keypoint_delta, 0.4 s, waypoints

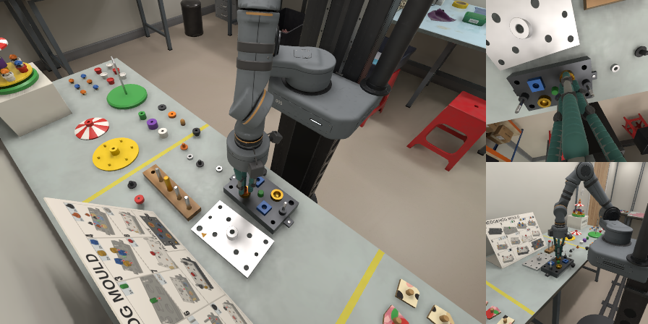R 26 594 388, 0 100 0, -98 0 22, 16. Base. Camera 657, 3 78 63, 100 -3 0

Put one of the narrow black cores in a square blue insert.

R500489500504499499496499501
